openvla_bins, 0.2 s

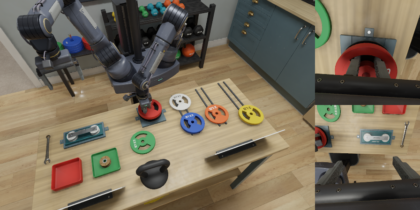R -362 -94 715, 3 63 77, -90 35 -25, 110. L -76 29 1030, 1 64 77, -32 -73 61, 30. Base. Camera 874, -3 -64 -77

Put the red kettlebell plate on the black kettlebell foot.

128 128 128 128 128 128 255 129 136 138 128 128 128 93 128 128 128
